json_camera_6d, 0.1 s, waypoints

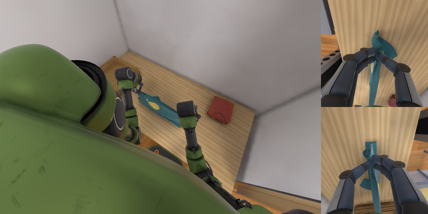R 151 67 724, -2 48 87, -55 72 -42, 0, tips 0 -10 145, 12 3 146, -12 3 146. L -165 -120 819, -2 49 87, 55 -72 42, 0, tips 0 11 145, 12 -4 146, -12 -4 146. Base. Camera 857, 0 -45 -89
{"right": {"position": [0.151, 0.067, 0.724], "rotation": [0.832, 0.495, -0.251, -0.555, 0.721, -0.415], "gripper": 0.000, "thumb": [0.000, -0.010, 0.145], "index": [0.012, 0.003, 0.146], "middle": [-0.012, 0.003, 0.146]}, "left": {"position": [-0.165, -0.120, 0.819], "rotation": [-0.832, -0.494, 0.253, 0.554, -0.720, 0.418], "gripper": 0.000, "thumb": [0.000, 0.011, 0.145], "index": [0.012, -0.004, 0.146], "middle": [-0.012, -0.004, 0.146]}, "base": [0.000, 0.000, 0.000]}

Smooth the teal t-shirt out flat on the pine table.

{"right": {"position": [0.159, 0.063, 0.742], "rotation": [0.832, 0.494, -0.253, -0.553, 0.705, -0.444], "gripper": 0.000, "thumb": [0.000, 0.012, 0.133], "index": [0.012, -0.014, 0.137], "middle": [-0.012, -0.015, 0.137]}, "left": {"position": [-0.157, -0.123, 0.837], "rotation": [-0.834, -0.490, 0.253, 0.550, -0.706, 0.446], "gripper": 0.000, "thumb": [0.000, -0.012, 0.133], "index": [0.012, 0.014, 0.137], "middle": [-0.012, 0.013, 0.137]}, "base": [0.000, 0.000, 0.001]}
